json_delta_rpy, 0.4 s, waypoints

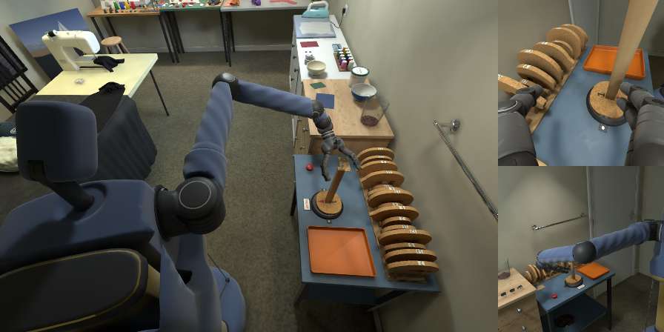R 314 -876 158, -83 -14 -53, -6 99 -15, 137, tips 0 -81 177, 15 79 178, -15 79 178. Base. Camera -281 -339 1060, 63 -9 -77, -20 -98 -5

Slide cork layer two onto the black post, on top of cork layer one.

{"arm": {"position": {"x": -60.4, "y": -78.8, "z": 62.8}, "rotation": {"roll": -8.8, "pitch": -27.2, "yaw": 1.1}, "grip": 0.91, "thumb": {"thumb_x": 0.0, "thumb_y": -0.2, "thumb_z": -0.6}, "index": {"index_x": 0.0, "index_y": 0.3, "index_z": -0.1}, "middle": {"middle_x": 0.0, "middle_y": 0.4, "middle_z": -0.7}}, "base": {"forward": -0.1, "left": 0.0, "turn_left": 0.0}}
